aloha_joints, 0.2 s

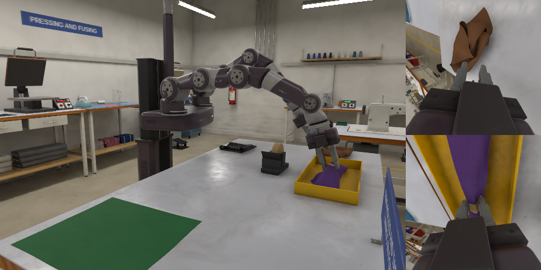R joints 12 75 -1 42 1 45 90, 697 -322 914, 33 -6 -94, -92 20 -33, 28. L joints -12 62 -12 90 -1 4 -89, 665 56 945, 57 -12 -81, -79 17 -58, 30. Torso joints 739. Base. Camera 594 -1331 1195, -33 93 -19, 94 33 0
[-0.216, 1.083, -0.208, 1.563, -0.017, 0.077, -1.547, 0.32, 0.210, 1.310, -0.021, 0.734, 0.014, 0.779, 1.563, 0.30, 0.739, 0.000, 0.000, 0.000]

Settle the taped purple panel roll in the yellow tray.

[-0.216, 1.085, -0.208, 1.560, -0.017, 0.078, -1.547, 0.32, 0.209, 1.251, 0.016, 0.794, 0.015, 0.741, 1.562, 0.19, 0.739, 0.000, 0.000, 0.001]
